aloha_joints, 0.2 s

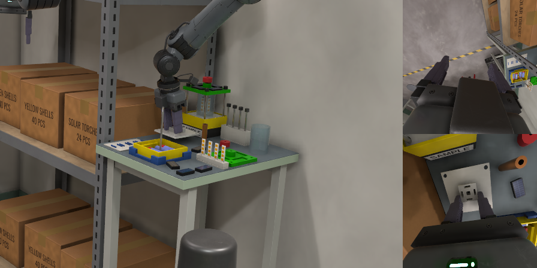R joints 23 24 -72 60 -31 -49 -27, 360 -211 825, 10 -18 -98, -87 -49 0, 37. L joints -3 -9 18 107 -34 -103 15, 392 279 1072, 0 0 -100, 0 -100 0, 94. Torso joints 736. Base. Camera -1610 219 1339, 93 -25 -25, -24 -97 8
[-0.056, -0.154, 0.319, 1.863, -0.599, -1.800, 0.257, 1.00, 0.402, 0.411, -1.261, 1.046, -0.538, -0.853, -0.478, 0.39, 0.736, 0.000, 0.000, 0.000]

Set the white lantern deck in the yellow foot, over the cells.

[-0.056, -0.154, 0.319, 1.863, -0.599, -1.800, 0.257, 1.00, 0.351, 0.494, -1.204, 1.284, -0.642, -0.989, -0.380, 0.29, 0.736, 0.000, 0.000, 0.000]
